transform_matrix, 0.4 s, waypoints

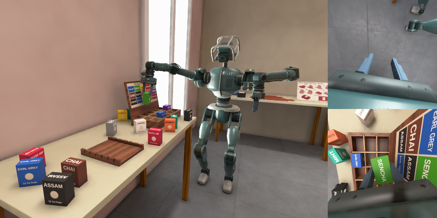R 653 -421 218, 22 0 -98, 29 -96 7, 43. L 449 297 152, 1 -1 -100, -100 8 -1, 51. Base. Camera 1764 329 405, -86 -47 -22, -48 88 2
right matrix: 0.933 0.288 0.217 0.653 0.296 -0.955 -0.004 -0.421 0.206 0.068 -0.976 0.218; gripper: 0.043
left matrix: -0.083 -0.997 0.009 0.449 -0.997 0.082 -0.010 0.297 0.009 -0.010 -1.000 0.152; gripper: 0.051
base: 0.000 0.000 0.000

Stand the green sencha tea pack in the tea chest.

right matrix: 0.965 0.064 0.256 0.655 0.069 -0.998 -0.010 -0.424 0.255 0.027 -0.967 0.178; gripper: 0.042
left matrix: -0.082 -0.997 0.009 0.449 -0.997 0.082 -0.010 0.297 0.009 -0.009 -1.000 0.152
